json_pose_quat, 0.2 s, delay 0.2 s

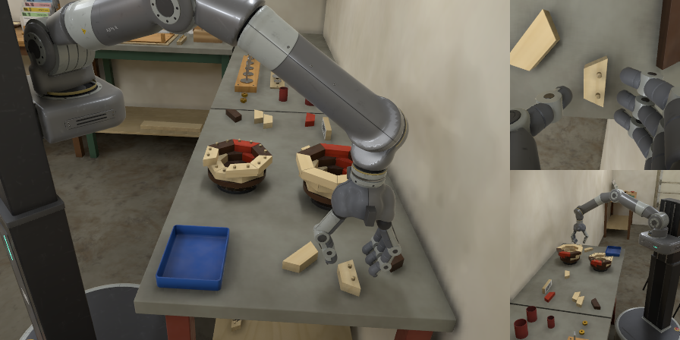R 318 -670 70, 0 0 -100, 72 -69 0, 56, tips 0 -41 176, 30 38 178, 0 38 178, -30 38 178. Base. Camera -254 -986 610, 60 63 -49, 74 -67 3
{"arm": {"position": [0.318, -0.670, 0.070], "rotation": [0.002, -0.920, -0.392, -0.001], "gripper": 0.056, "thumb": [0.000, -0.041, 0.176], "index": [0.030, 0.038, 0.178], "middle": [0.000, 0.038, 0.178], "ring": [-0.030, 0.038, 0.178]}, "base": [0.000, 0.000, 0.000]}

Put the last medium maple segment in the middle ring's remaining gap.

{"arm": {"position": [0.318, -0.671, 0.067], "rotation": [-0.002, -0.919, -0.395, 0.000], "gripper": 0.055, "thumb": [0.000, -0.039, 0.176], "index": [0.030, 0.036, 0.178], "middle": [0.000, 0.036, 0.178], "ring": [-0.030, 0.036, 0.178]}}
